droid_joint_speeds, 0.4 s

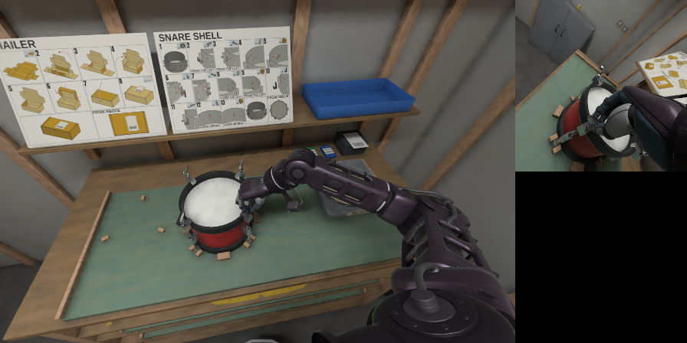R joints 36 57 -43 118 78 -59 -21, 435 -133 225, 8 8 -99, 42 90 11, 4, tips 12 31 105, 20 47 105, 6 48 105, -8 34 51, -17 33 46. Torso joints 835. Base. Head -22 46. Camera 126 -33 707, 64 -26 -72, -37 -93 0

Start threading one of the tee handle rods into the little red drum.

[0.13, -0.08, -0.05, -0.04, -0.02, -0.18, 0.09, 1.00, 0.003, 0.000, 0.000, 0.000, 0.000, 0.000, 0.000, 0.000, 0.000, 0.000, 0.000, -0.005, -0.001, 0.003, -0.005, 0.000, 0.000, 0.000, 0.000, 0.00, 0.00]
